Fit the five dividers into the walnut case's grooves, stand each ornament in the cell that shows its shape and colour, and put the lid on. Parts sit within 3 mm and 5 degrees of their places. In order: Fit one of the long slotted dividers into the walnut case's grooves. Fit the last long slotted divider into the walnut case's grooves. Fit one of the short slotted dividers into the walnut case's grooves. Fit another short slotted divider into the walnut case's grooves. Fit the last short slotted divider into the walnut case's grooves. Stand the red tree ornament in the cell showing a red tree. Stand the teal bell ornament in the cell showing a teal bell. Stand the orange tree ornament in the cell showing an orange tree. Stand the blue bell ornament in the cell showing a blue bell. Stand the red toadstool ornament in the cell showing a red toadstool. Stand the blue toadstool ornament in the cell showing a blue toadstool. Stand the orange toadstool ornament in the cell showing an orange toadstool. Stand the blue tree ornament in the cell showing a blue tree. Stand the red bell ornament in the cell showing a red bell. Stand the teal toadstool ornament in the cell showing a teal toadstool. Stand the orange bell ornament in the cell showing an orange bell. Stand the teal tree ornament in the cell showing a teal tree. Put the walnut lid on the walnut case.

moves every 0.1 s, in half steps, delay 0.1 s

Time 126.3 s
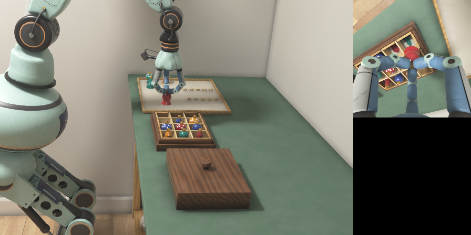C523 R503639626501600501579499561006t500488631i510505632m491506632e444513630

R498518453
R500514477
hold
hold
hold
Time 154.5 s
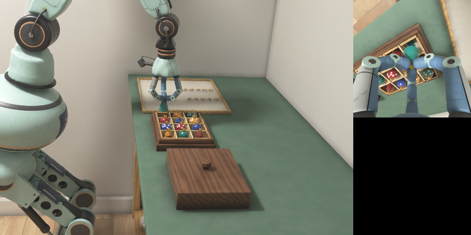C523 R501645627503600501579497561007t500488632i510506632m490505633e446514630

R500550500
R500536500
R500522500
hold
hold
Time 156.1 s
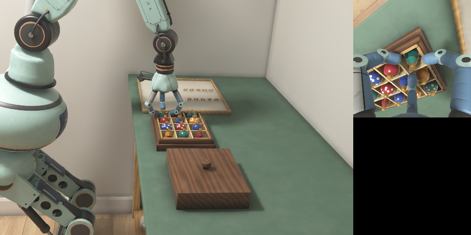C523 R502657627504600502579496561041t500471632i525514633m475514633e454520630

hold
R500496500
R500476500
R502456496
R507446477
R514450453
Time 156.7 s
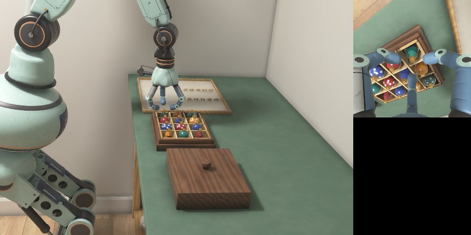C523 R502650626504600502579496561042t500470632i525514633m475514633e451517630

R524466427
R529484408
R531496401498500501500
R533498400
R533500400
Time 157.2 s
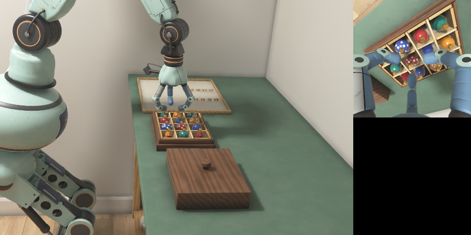C523 R508644607503600502579496561042t500470632i525514633m475514633e450517622

R530502400498500501500
R530502400
R531500401
R531500401496500501500
R530500400
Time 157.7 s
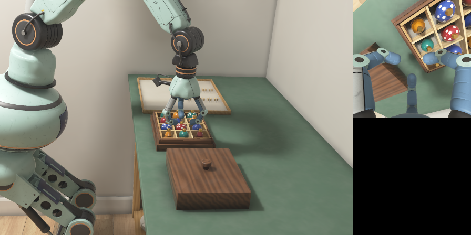C523 R517644577502600502579497561042t500470632i525514633m475514633e457525610

R531500401498500501500
R531500401
R532502398
R531502401497500500500
R531502404
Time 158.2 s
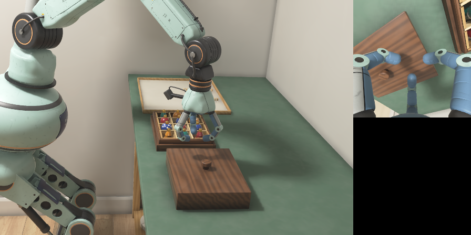C523 R525644549501600501579499561042t500470632i525514633m475514633e463537595

R528502406
R523506426
R516508446
R509506473
hold
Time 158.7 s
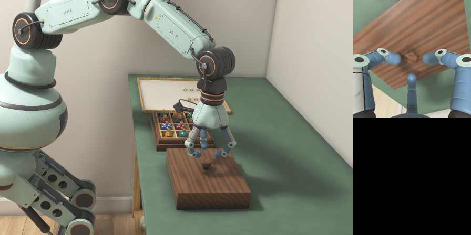C523 R531645529500600500579500561042t500470632i525514633m475514633e467554582

hold
hold
R501518502
R501534502
R501536502
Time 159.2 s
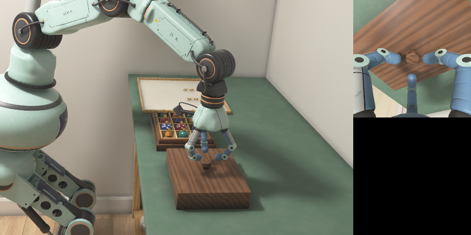C523 R532648529501600500579500561042t500470632i525514633m475514633e468556582

R500526500
R500514500
hold
R500500500
hold
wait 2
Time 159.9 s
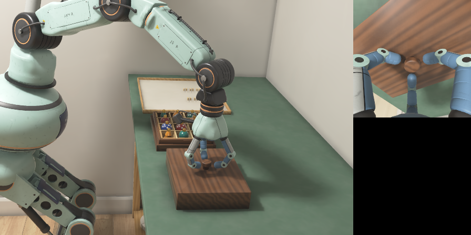C523 R532652529501600500579500561042t500470632i525514633m475514633e468559581

Rt500506500i495498500m505498500
hold
Rt500505500i495498500m505498500
Rt500503500i496497500m504497500
Rt500502500i496497500m504497500
Rt500503500i496497500m504497500
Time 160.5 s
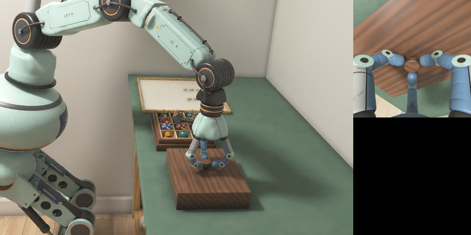C523 R532652529501600500579500561029t500477632i519511633m481511633e468559581

Rt500503500i495498500m505497500
Rt500504500i499500500m505498500
Rt500504500m500500499
Rt500502498i494497496m505497496
Rt500508494i485491489m514492489
Rt500514490i478487483m521488483
R500488500t500515489i478487481m522487481
